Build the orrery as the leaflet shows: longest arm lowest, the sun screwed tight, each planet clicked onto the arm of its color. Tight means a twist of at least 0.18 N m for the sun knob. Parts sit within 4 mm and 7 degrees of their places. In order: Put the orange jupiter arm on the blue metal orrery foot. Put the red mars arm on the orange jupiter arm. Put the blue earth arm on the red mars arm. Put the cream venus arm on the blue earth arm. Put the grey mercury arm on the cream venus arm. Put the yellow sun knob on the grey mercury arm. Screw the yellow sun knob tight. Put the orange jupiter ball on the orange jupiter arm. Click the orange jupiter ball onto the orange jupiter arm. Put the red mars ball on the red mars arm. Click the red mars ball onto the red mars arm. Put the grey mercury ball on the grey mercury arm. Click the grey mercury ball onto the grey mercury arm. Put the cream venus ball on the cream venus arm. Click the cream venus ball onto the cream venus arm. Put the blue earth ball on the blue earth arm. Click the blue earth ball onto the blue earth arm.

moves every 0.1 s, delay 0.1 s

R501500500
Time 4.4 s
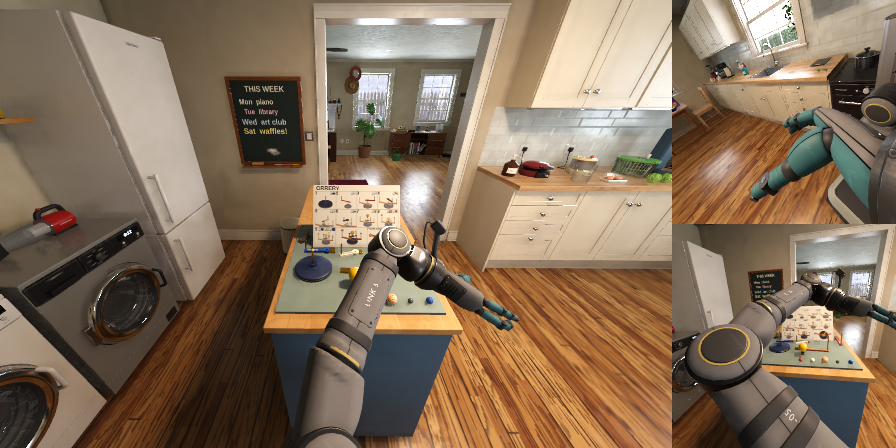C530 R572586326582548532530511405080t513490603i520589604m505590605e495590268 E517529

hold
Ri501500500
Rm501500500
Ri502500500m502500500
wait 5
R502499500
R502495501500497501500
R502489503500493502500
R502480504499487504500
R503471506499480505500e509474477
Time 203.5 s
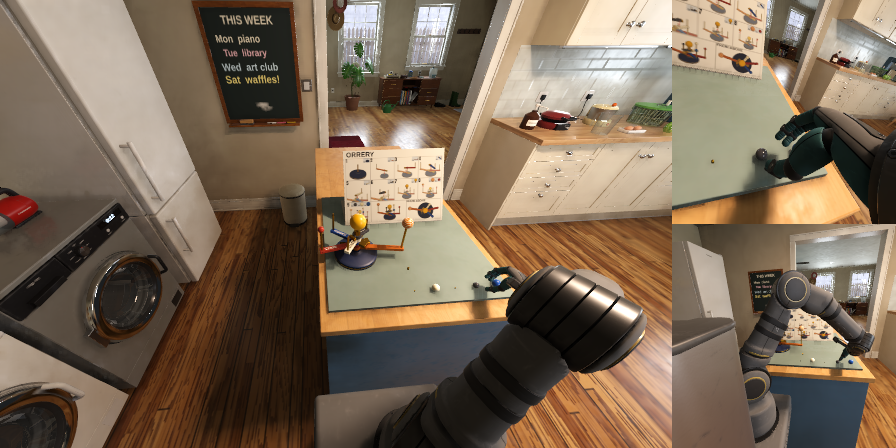C540 R613643349463587533553491584029t512518604i520560605m506561605e563562280 E495539

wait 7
R499499501
hold
hold
hold
hold
R496505506t501502500i500498500m500499500
R493510511t501507499i499496499m500497499
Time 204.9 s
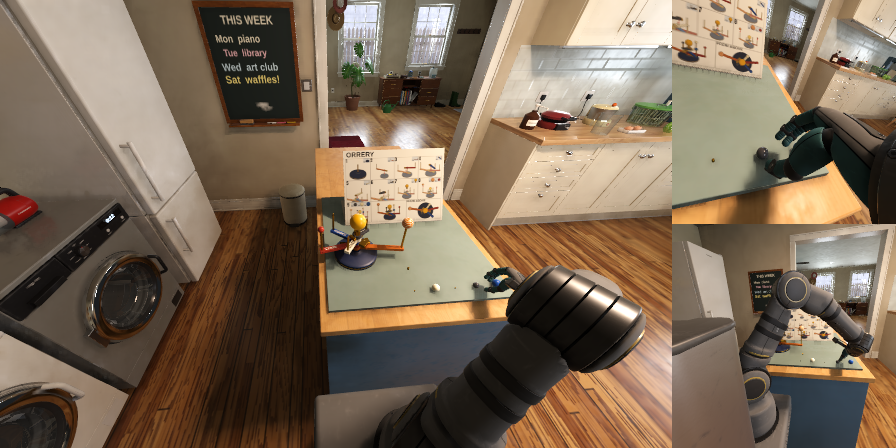C540 R613643349463587533553491584029t512518604i520560605m506561605e563562280 E495539

R490514514t501502500i500499500m500499500
R490516513t501506499i500497499m500497499
R492517509t500498501i500501501m500500501
R495516506i500501500
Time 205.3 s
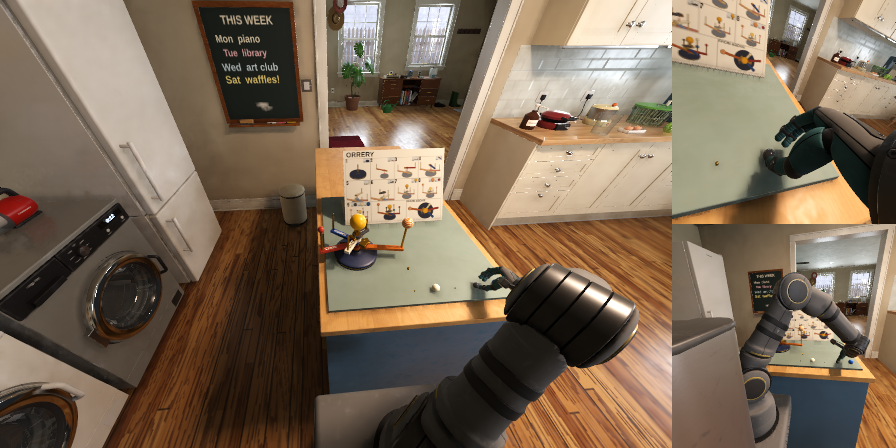C540 R611647352463587533553491584023t513523604i520558605m506559605e563563282 E495539

R497512503
hold
Rt500499500
Rt500504500i500498500m500497500
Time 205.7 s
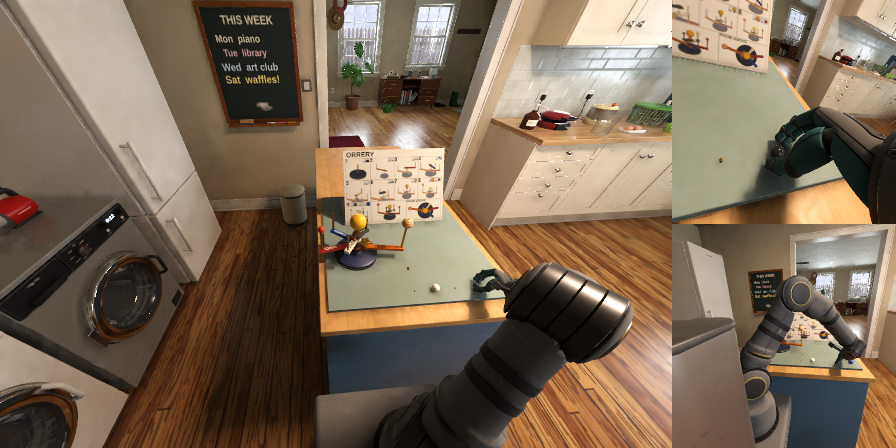C540 R610651353463587533553491584025t513521605i520559605m506559605e564564283 E495539

Rt500506500i500492500m500491500
Ri500490500m500494500
Rt500506499i500495500m500494499
Ri500497500
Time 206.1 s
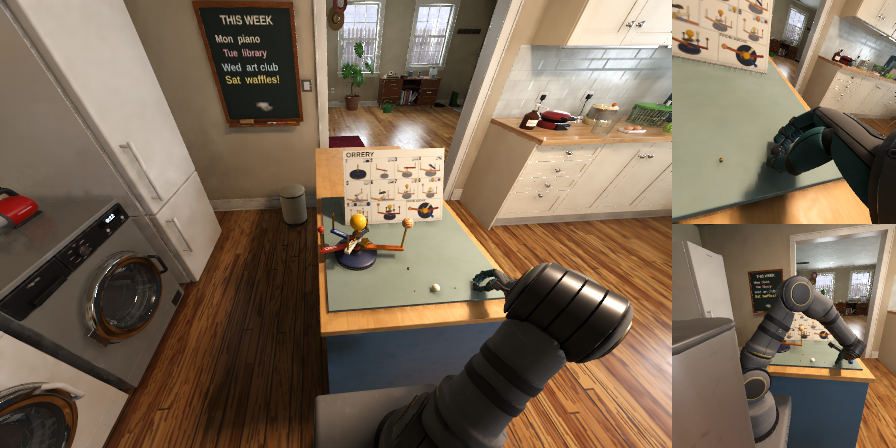C540 R610651353463587533553491584016t513525605i520553605m506555606e565564283 E495539

Rt500506498i499499499m499496498
Rt501510497i499496499m499494498
Rt501514496i499494498m499492497
Rt501513496
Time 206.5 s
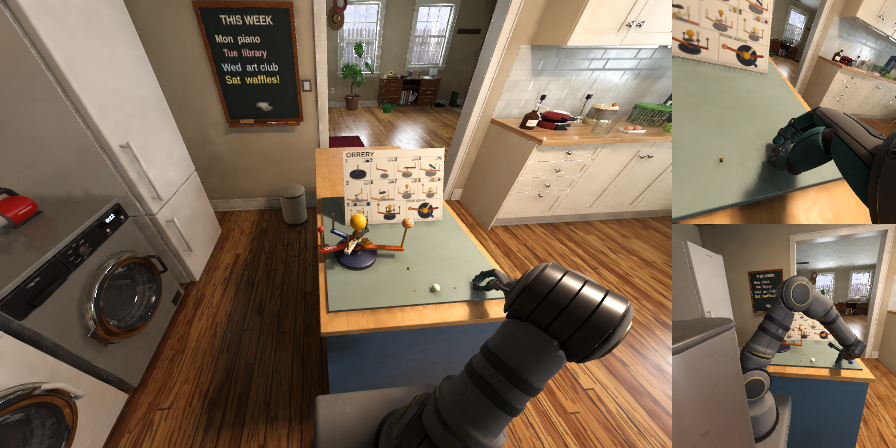C540 R610651354463587533553491584012t513527604i520551605m505553605e565564283 E495539

hold
hold
R500492501
R499485502t500512496
